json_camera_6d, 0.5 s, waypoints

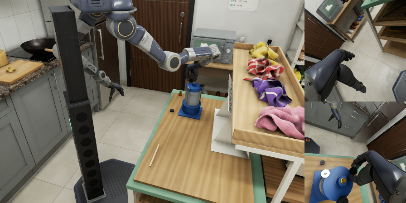R 247 -139 1406, -2 85 53, -64 -42 64, 23, tips 16 27 125, 24 65 125, 6 65 125, -10 40 66, -21 39 59. L -266 -32 1658, -2 85 53, -72 36 -60, 96, tips 15 12 123, 21 -106 124, 4 -106 125, -13 -107 122, -28 -104 102. Base. Camera 1655, 2 -85 -53
{"right": {"position": [0.247, -0.139, 1.406], "rotation": [-0.767, 0.329, -0.551, -0.642, -0.419, 0.642], "gripper": 0.023, "thumb": [0.016, 0.027, 0.125], "index": [0.024, 0.065, 0.125], "middle": [0.006, 0.065, 0.125], "ring": [-0.010, 0.040, 0.066], "little": [-0.021, 0.039, 0.059]}, "left": {"position": [-0.266, -0.032, 1.658], "rotation": [0.696, 0.390, -0.603, -0.718, 0.358, -0.597], "gripper": 0.096, "thumb": [0.015, 0.012, 0.123], "index": [0.021, -0.106, 0.124], "middle": [0.004, -0.106, 0.125], "ring": [-0.013, -0.107, 0.122], "little": [-0.028, -0.104, 0.102]}, "base": [0.000, 0.000, 0.000]}

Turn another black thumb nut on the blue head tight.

{"right": {"position": [0.248, -0.139, 1.406], "rotation": [-0.999, 0.007, -0.037, -0.035, -0.532, 0.846], "gripper": 0.005, "thumb": [0.017, 0.046, 0.120], "index": [0.022, 0.055, 0.123], "middle": [0.006, 0.057, 0.123], "ring": [-0.010, 0.040, 0.063], "little": [-0.021, 0.039, 0.057]}, "left": {"position": [-0.266, -0.032, 1.658], "rotation": [0.696, 0.390, -0.603, -0.718, 0.359, -0.596], "gripper": 0.096, "thumb": [0.015, 0.012, 0.123], "index": [0.021, -0.106, 0.124], "middle": [0.004, -0.106, 0.125], "ring": [-0.013, -0.107, 0.122], "little": [-0.028, -0.104, 0.102]}, "base": [0.000, 0.000, 0.000]}
